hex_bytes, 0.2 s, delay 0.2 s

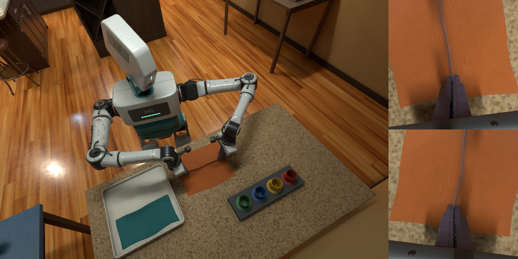R -127 979 416, 20 98 8, 37 0 -93, 2. L 64 979 491, -19 98 -8, -37 0 93, 2. Base. Camera 995, -7 81 58, 100 8 0

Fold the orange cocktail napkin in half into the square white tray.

8468096AB7F67FA7FDF7E84A8016A3800800800F7B800800800
